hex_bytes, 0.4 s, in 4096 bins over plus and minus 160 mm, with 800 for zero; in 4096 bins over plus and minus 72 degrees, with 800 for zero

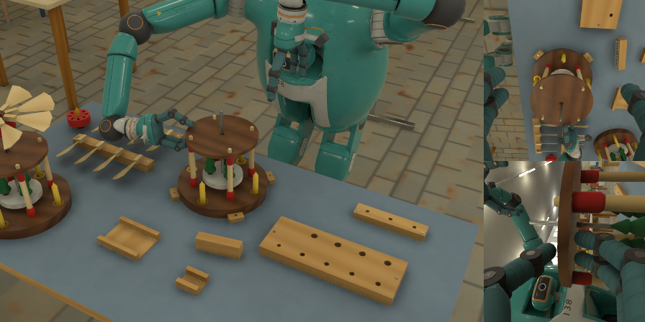R -132 777 1196, 94 -17 -28, 15 98 -10, 17, tips 0 -17 144, 12 18 146, -12 17 145. L 97 577 1086, -4 100 2, -49 0 -87, 115, tips 0 67 146, 12 -66 147, -12 -65 147. Base. Camera 1709, 0 59 81, 100 0 0

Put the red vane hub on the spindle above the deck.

7957514B27B6924822BAB80077F80B80087C80680087F81380080080080080080016A800800800800800800800800800800800800
